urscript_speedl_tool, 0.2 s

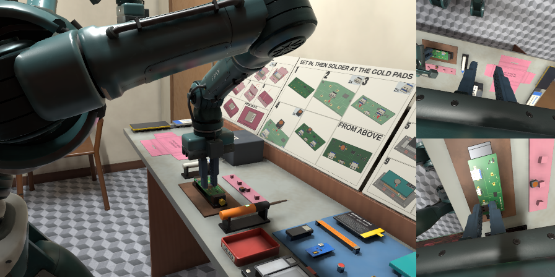R 10 333 680, 4 100 2, 91 -5 42, 13. L -194 60 844, 0 100 0, -42 0 91, 29. Base. Camera 388, 1 32 95, 100 -2 0

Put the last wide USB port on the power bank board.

speedl(in_tool([-0.003, -0.003, 0.007, -0.05, -0.01, 0.00]), a=5) # right
rq_move(230) # right
speedl(in_tool([0.000, 0.000, 0.000, 0.00, 0.00, 0.00]), a=5) # left
rq_move(187) # left
set_base([0.000, 0.000, 0.00])
